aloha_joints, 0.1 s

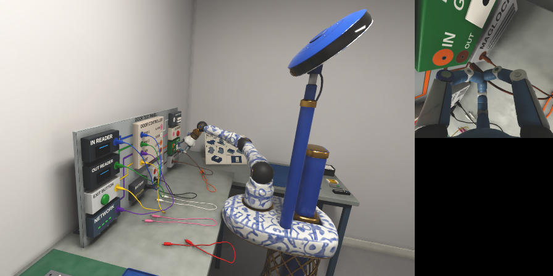R joints 78 83 101 69 98 -68 -8, 618 -394 168, 57 1 -82, -82 1 -57, 1, tips 0 -9 130, 8 1 134, -8 1 134. Torso joints 577. Base. Camera 137 1055 663, 19 -95 -24, -97 -22 8
[1.353, 1.453, 1.760, 1.202, 1.706, -1.189, -0.137, 0.01, 0.000, -0.009, 0.130, 0.008, 0.001, 0.134, -0.008, 0.001, 0.134, 0.577, 0.000, 0.000, 0.000]

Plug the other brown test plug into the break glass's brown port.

[1.342, 1.453, 1.762, 1.181, 1.711, -1.194, -0.157, 0.02, 0.000, -0.001, 0.125, -0.012, -0.007, 0.117, 0.012, -0.007, 0.118, 0.577, 0.000, 0.000, 0.000]
